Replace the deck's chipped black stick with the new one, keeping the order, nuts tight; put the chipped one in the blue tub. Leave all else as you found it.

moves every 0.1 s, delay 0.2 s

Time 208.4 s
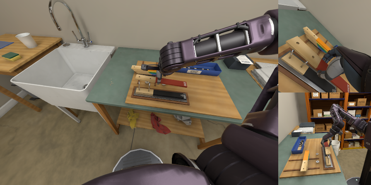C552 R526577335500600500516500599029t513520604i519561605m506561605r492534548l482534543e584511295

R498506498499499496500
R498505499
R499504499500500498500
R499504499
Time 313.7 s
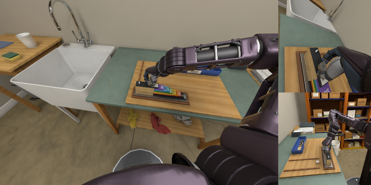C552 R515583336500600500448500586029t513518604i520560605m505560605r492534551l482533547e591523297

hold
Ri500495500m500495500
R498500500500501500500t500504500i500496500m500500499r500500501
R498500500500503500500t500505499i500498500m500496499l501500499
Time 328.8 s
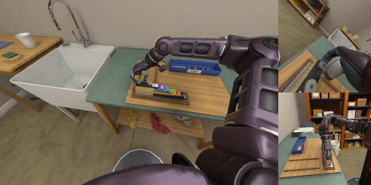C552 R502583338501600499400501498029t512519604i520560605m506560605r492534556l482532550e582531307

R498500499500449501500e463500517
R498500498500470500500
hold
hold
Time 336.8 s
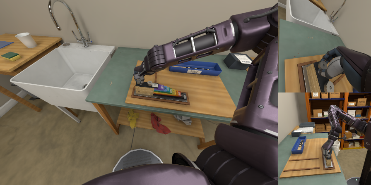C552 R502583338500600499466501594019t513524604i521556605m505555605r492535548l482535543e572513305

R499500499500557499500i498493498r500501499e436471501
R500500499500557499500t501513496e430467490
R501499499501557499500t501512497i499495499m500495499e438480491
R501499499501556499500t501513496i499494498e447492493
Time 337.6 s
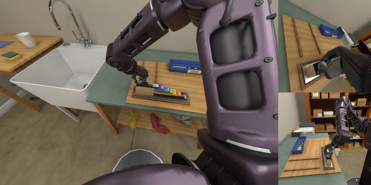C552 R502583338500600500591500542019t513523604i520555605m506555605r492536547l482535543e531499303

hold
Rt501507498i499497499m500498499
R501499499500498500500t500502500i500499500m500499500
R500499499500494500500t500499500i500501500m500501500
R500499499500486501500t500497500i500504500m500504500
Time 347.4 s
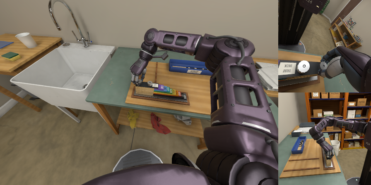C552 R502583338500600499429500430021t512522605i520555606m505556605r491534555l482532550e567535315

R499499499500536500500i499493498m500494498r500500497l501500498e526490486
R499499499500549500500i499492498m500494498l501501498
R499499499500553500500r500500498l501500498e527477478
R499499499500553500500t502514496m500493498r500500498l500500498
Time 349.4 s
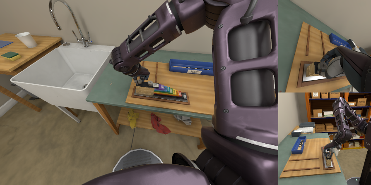C552 R503583338500600500575500566019t514523605i520555605m505555605r492535547l482535543e540500305

hold
hold
R501499498500498500500t501513496i499494498m500496498r500501499
R500499499500496500500t500505499i500498500m500499500r500501500
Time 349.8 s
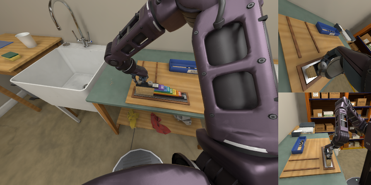C552 R502583338500600500592500539019t513523605i520554605m505555605r492535547l482535543e529500304

R500498499500488500500t500499500i500501500m500501500r500499500
R500498498500478500500t500497500i500503500m500503500r500499500
R500499499500463500500t499496500i500505500m500505500
R500499499500450501500i500504500e540496499
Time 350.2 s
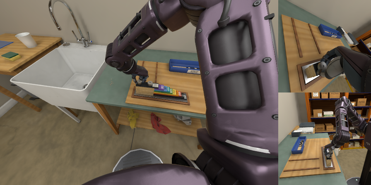C552 R502583338501600500584500554023t514521605i520556605m505556605r492535547l482535543e531499303

R500499498500444501500m500502500e551502501
R499500498499443501500r500499503l500499503e565519508
R498500498499443500500e576539512
R500500500500444501500r500499506l501498503e574546506
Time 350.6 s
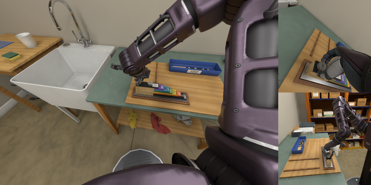C552 R502583338500600500532500595029t513518605i520560606m505560605r492535547l482535543e545498303

R500500501501445501500l501498503e561540497
R500500499500446500500e545531493
R499500499500452500500r500500502
R499500500500456501500l500500501
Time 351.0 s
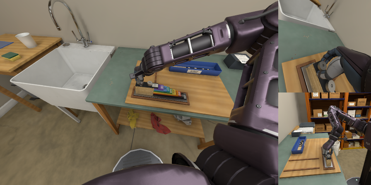C552 R502583338501600500452501588030t513518605i520560605m505560605r492533553l482532548e573514305

R499500501500459501500e509512499
R499499501500459500500
R499499500501459500500r500500501l500501501
R499500499500455500500
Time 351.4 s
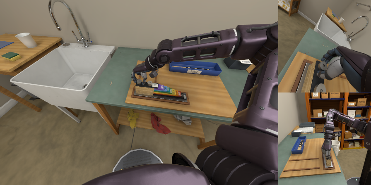C552 R502583338501600499409501541030t513518605i520560605m505560605r492533555l482532549e582521303

R500500499500449500500e484526518
R499500499500445501500
R498500499500442501500e463513522
R498501499500453500500e463500517
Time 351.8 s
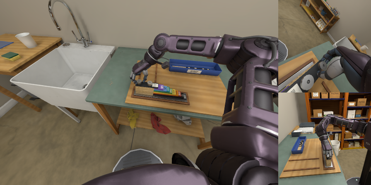C552 R502583338500600500407500463030t513518605i520560605m505560605r492533555l482533550e576535311

R498500499500475500500
hold
hold
hold
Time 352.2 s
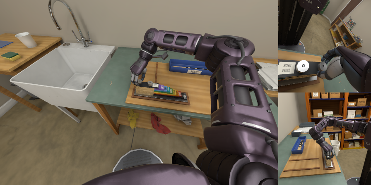C552 R502583338499600499431499428030t513518605i520560605m505560605r492533555l482533550e567535315

R499500499t499506500i500494500m500495500
hold
R499499498501502499500t500506500m500495500
R499499498501504500500t501504498i499498499m500499499
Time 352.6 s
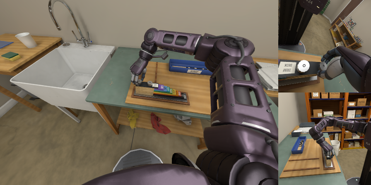C552 R502583338500600499431499428023t512521605i520556606m505556605r492533555l482533550e567535315

R499500499500511500500t501510497i499496498m500497498r500501498l500500499
R499500499500521500500t502516495i499494498m500495497r500500497l500500498
R499499499500537500500l501500498e526489486
R499499499500549500500m499494498r500500498l501500498
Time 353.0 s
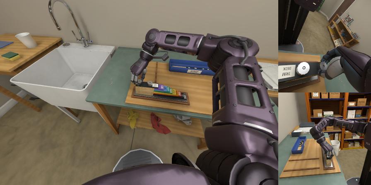C552 R502583338500600500422500437021t512522604i520555605m506556604r492534554l482533549e568535315

R499499499500553500500t501510498i499496499m499496499r500500498l501500498
R499499499500552500500t501511497i499494498m499495498r500500498l500500498e516468479
R499499500500545500500t502513496m500494498r500500498l500500498
R499499500500538500500i498493498m500493498r499500498l500500498
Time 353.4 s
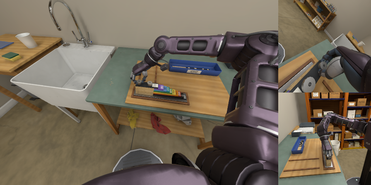C552 R502584338501600500400501502020t512523604i520555605m505556605r492534552l483533547e579529308

R499499500500534500500t502511497m500494498r499500498
R499499499500533500500t501509498i499495499m500495499r500501498l500501498e487474493
R499499499500535500500e496497501
R500499500500537500500r500501499e500513508
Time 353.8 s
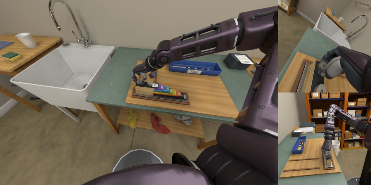C552 R502583338501600500416501554020t513524604i520555605m505556605r492533549l482533544e577512302

R500499500501541500500t502511497i499494498m500493497r500501499l500501499e493514512
R500499500501549500500t501512497i498493498
R500499500500555500500i498492498m499492497e459489513
R499499500500557500500t500513496m499493498r499501499e444476508
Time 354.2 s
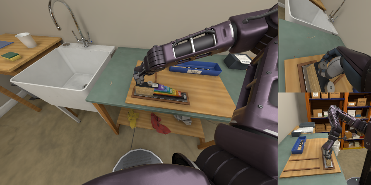C552 R502583338500600500458501591020t513524604i521556605m506556605r492535548l482535543e575513304

R500499499500558500500e433467498
R501499499500558499500i499493498e431469491
R501499499501557499500t500512496i499494498m500495498e439483492
R501499499501556499500t500514496i499493498m500494498e448493494
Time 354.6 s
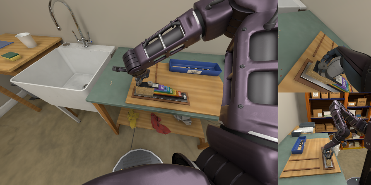C552 R502583338500600499549501587020t513523604i520555605m505555605r491536547l482535543e546502306

R501499499500548500500e460498495
R501499498500527500500i499494499m500495498
R501499498500508500500
Rt501513497i499495499
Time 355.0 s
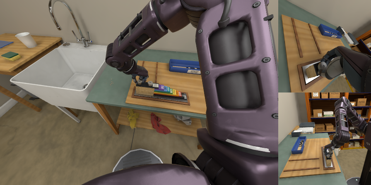C552 R502583338500600500591500542020t512523604i520554605m505555605r491536547l482535543e531500304

Rt501515496
R500499499500500500500
hold
hold
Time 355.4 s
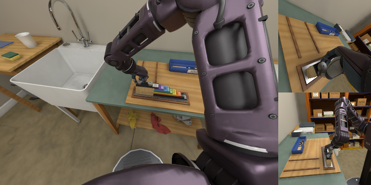C552 R502583338501600500592499539020t512522604i520554605m505555605r491536547l482535543e529500304

hold
R500499499500500500500
hold
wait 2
R500499498500497501500t502512497m500495498
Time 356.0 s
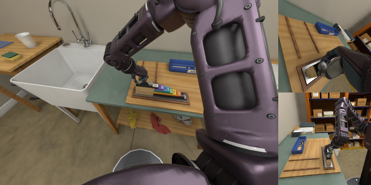C552 R502583338501600500593499537020t512523604i520554605m505555605r491536547l482535543e529501304

R501499498500494501500t501504499i500498499m500498499
R501499498499487501500t500499500i500501500m500501500
R500498498499477500500t499497500i500503500m500503500
R500498498500462500500t499497500i500504500m500505500
R499499498500449501500m500503500e540496499
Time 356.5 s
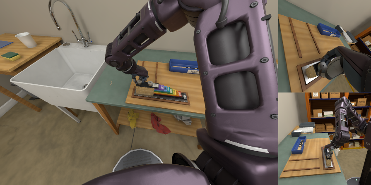C552 R502583338500600500589500545022t513521605i520555605m506556605r491536547l482535543e530500303

R499500498499443501500i500503500r500500501l500500501e553504503
R499500499499443501500r500499503l500499503e566521508
R499500499500444501500t501500500r500498504l500498505e575539511
R500500500501444501500m500501501r500500504l500499503e573545505
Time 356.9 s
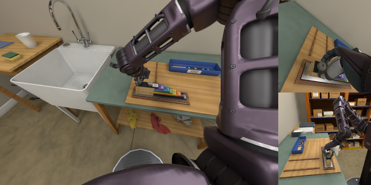C552 R502583338500600499541501591028t512518605i520559605m506560605r491536547l482535543e545499303

R500500500501445500500r500500502
R499500499500445500500r500500502l501500501
R499499499499450500500
R499499500500456501500r500500502l500500501
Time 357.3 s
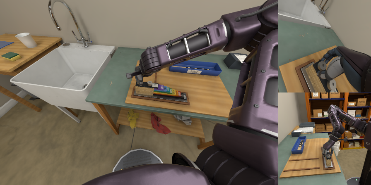C552 R502583338501600500461501592029t512518605i520560605m506560605r491535552l481534547e572513305

R499499501500460501500l500500501e514523502
R499500501500459501500r500500502l500500501
R500500500500458501500l500500501
R499500500500455500500l500500501
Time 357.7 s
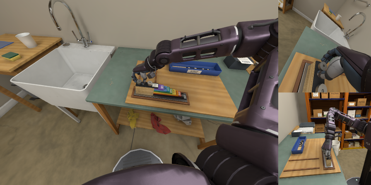C552 R502583338501600500409501542030t513518605i520560605m506561606r491534554l482533548e582524304

R499500499500449500500r500500501e483525518
R498500499500444500500l501500501
R498500499500443501500e463510521
R499501499500453501500e465500516
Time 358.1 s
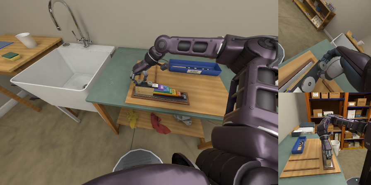C552 R502583338501600499404501473030t513518605i520560605m506561606r491534555l481533549e576535311

R499500498500475500500
hold
hold
hold
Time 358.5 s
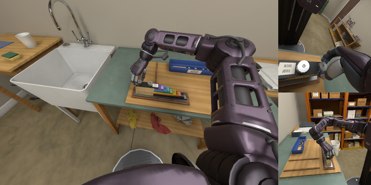C552 R502583338500600499430499428030t513518605i520560605m506561606r491534555l482533550e567535315

Rt500505500i500495500m500494500
R499500499501501500500
R499499499501502500500t500505500i500495500m500494500
R499499499500504500500t500503499i500499500m500498499
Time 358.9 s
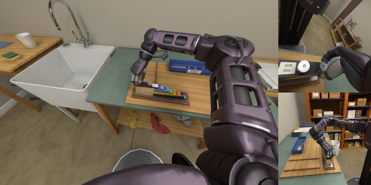C552 R502583338500600499431499428025t513521605i520558605m506558606r491534555l482533550e567535315

R499500499500511500500t501508498i499498499m499496498r500500498l500500499
R499500499500521500500t501513496i499496498m499494497l500500498
R499499499500536499500i499495498r500500498e525489486
R499499499500549499500t501511497r500500498l501500498
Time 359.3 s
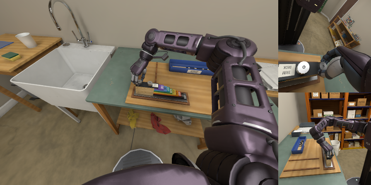C552 R502583338500600500425500434021t512522604i520555605m505556605r491534555l482533550e569535315

R499499499501553500500t501509498i499495499r500500498l501500498
R499499499501553500500t501511497m500494498r500500498e517468479
R499499499500546501500t501512497i499494499m500493498r500500498l500500498
R499499499500539501500t501514496i499493498r500500498e492458485
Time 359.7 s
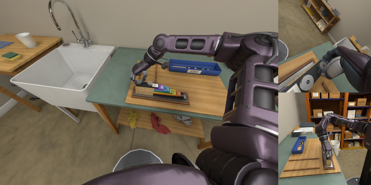C552 R502584338501600500400501492019t512524604i520555605m505555605r492534552l482533547e579529308

R499499499500535500500r500500498l500500498e485462488
R499499499499534500500t502511497i499494498r500500498e488477494
R499499499499536500500t502509498i499495499m500494498r500501498l500501498e496498502
R500499500500538500500t503510498r500501498e499513509
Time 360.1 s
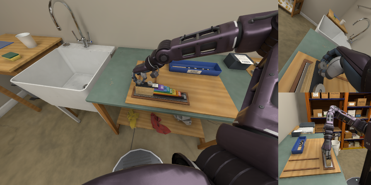C552 R502583338501600500416501555019t511524604i520555605m505556605r492534550l482533545e577510301

R500499500501543500500t503512497i499494499m500492497e491513513
R500499500501550500500t502513496i499492498r500501499l500501499
R499499500500555500500e457487512
R499499499500557500500t500513496e443474506
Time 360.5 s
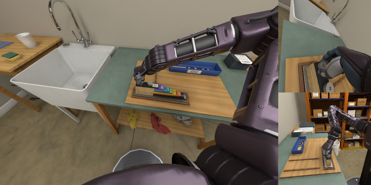C552 R502584338500600499452501588019t513524604i520556605m505556606r492535548l482534543e575514304

R500500499500557499500e432465496
R500499499500557499500t499509497i499495498m500495498e431470491
R501499499501558499500t499510497e441485493
R501499499501558500500t500512497i499494498e447493494
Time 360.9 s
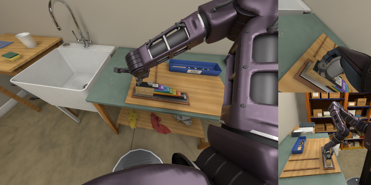C552 R502584338500600499531501595019t513524604i520555605m505555605r492536547l482535542e552504307

R500499499500546500500t500514496m500494498e462499496
R500499498500524500500t501515496
R501499498
Rt502513497
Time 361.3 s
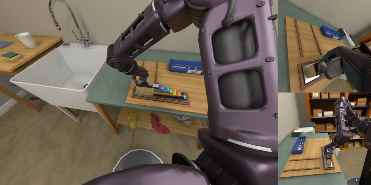C552 R502583338500600500590500545019t512523604i520554605m505555605r492536547l482535542e531500304

Rt501515496
R500499499500500500500
hold
hold
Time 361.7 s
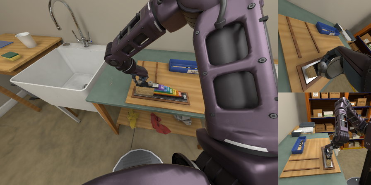C552 R502583338500600500592500539019t513523604i520554605m505554605r492536547l482535542e530501304

hold
R500499499500500500500
hold
hold
hold
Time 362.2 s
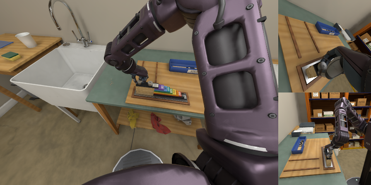C552 R502583338500600500593500538019t512523604i520554605m505555605r492536547l482535542e529501304

R500499498500498500500t501511497i499495499m500495498
R500499498500495500500t500504499i500498499m500498499
R500498498500487500500t500499500i500501500m500501500
R500498498500478500500t500497500i500503500m500503500
R500498499500463500500t499496500i500504500m500504500
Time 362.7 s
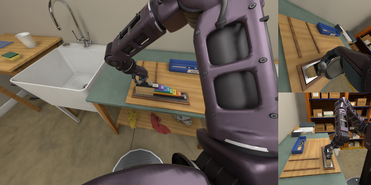C552 R502583338500600500590500543020t513522604i520555605m505555605r492536547l482535542e530500304

R500499499500450500500e539497499
R500499499500444501500i500501500m500503500r500500501l500500501
R499500498500444501500i500501500l500499503e562515505
R499500498500444500500r500498505l501497503e572535510
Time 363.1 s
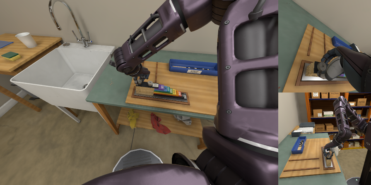C552 R502583338500600500550500586028t512519604i521559605m505559605r492536547l482535542e540498303

R499500500500444500500r500500504l500499503e574549508
R500500501500445501500r500500503l500500503
R500500500500447501500r500500503l500500503
R499499499500451500500r500500502l501499503
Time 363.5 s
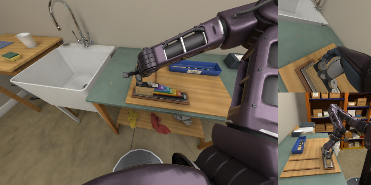C552 R502583338501600499471501596029t512518604i521560605m505560605r492535552l482533546e568511306

R499499500500456500500
R499500501500459501500r500500501
R500500501500459501500l500500501
R500500500500459500500
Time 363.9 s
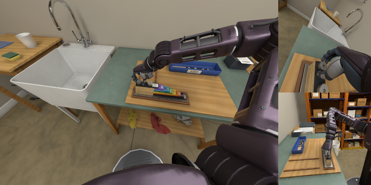C552 R502583338501600499416501554029t512518604i521560605m505560605r492535554l482532549e580518303

R499500499500455500500r500499501
R498500499500448500500
R498500499500444500500e472520521
R499500499500443501500e464512521
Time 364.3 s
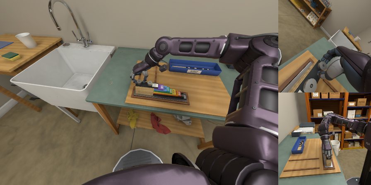C552 R502583338501600499400501494029t512518604i521560605m505560605r492534555l482532550e581530307

R499500499500453501500e465501516
R499500499500475500500
hold
hold
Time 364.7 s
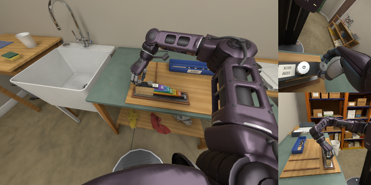C552 R502583338500600499430499428029t512518604i521560605m505560605r492534555l482532550e567535315

hold
Rt500505500i499496501m500495500
hold
R499500498501501500500t500505500i500496500m500495500
